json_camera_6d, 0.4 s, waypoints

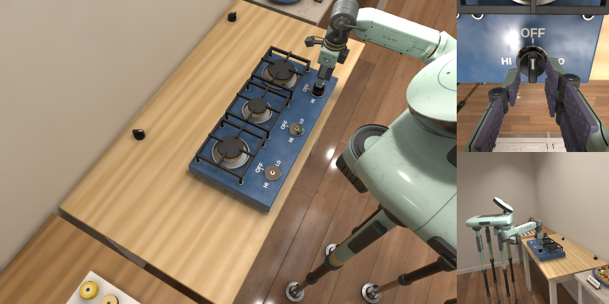R 308 -242 1119, 0 50 87, 49 -76 43, 30. Base. Camera 983, 0 -50 -87
{"arm": {"position": [0.308, -0.242, 1.119], "rotation": [-0.872, -0.423, 0.245, 0.489, -0.758, 0.432], "gripper": 0.030}, "base": [0.000, 0.000, 0.000]}

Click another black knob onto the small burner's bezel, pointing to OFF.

{"arm": {"position": [0.308, -0.254, 1.098], "rotation": [-0.872, -0.423, 0.246, 0.489, -0.758, 0.432], "gripper": 0.030}, "base": [0.000, 0.000, 0.000]}
